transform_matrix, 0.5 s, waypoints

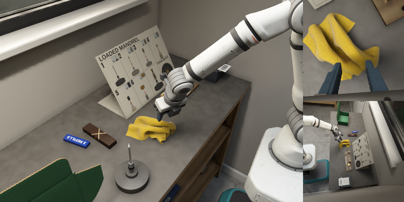R 524 163 105, 31 -15 -94, -47 -88 -2, 40. Camera 190 775 752, 42 -65 -63, -84 -54 0
matrix: 0.828 -0.466 0.312 0.524 -0.442 -0.885 -0.148 0.163 0.345 -0.015 -0.939 0.105; gripper: 0.040

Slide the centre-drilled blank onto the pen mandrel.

matrix: 0.451 -0.878 0.160 0.572 -0.783 -0.476 -0.401 -0.007 0.429 0.055 -0.902 0.099
